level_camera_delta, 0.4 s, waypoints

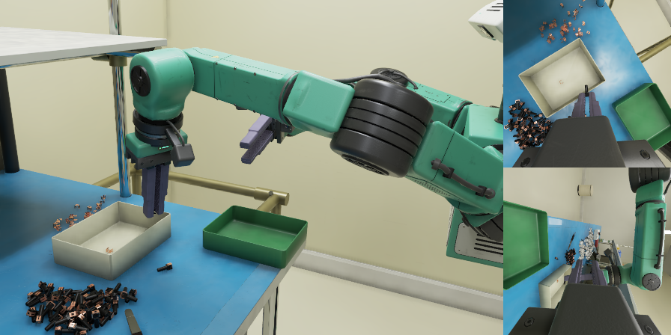R 2 232 737, -39 26 -89, -10 -97 -23, 18. L -146 318 688, -12 96 25, 77 -7 63, 7. Camera 398, 1 33 94, 100 -3 0

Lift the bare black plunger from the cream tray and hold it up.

R491511481500500500500 L577466462524590505499
